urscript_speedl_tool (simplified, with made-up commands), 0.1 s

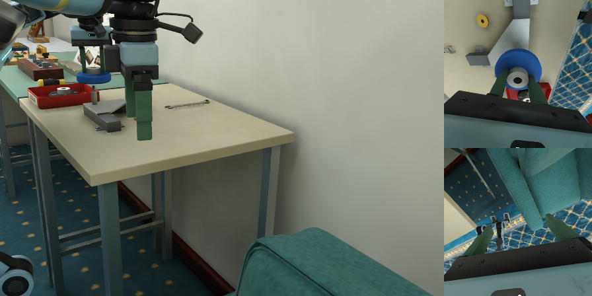R -124 193 636, 0 100 0, 32 0 -95, 110. L -374 231 1272, -6 98 16, -95 0 -32, 41. Base. Camera 380, 1 35 94, 100 -3 0

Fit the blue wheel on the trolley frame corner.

right: speedl(in_tool([0.000, 0.000, 0.000, 0.00, 0.00, 0.00]), a=5)
right: rq_move(0)
left: speedl(in_tool([-0.009, -0.002, 0.012, 0.00, 0.00, 0.00]), a=5)
left: rq_move(184)
set_base([0.000, 0.000, 0.00])
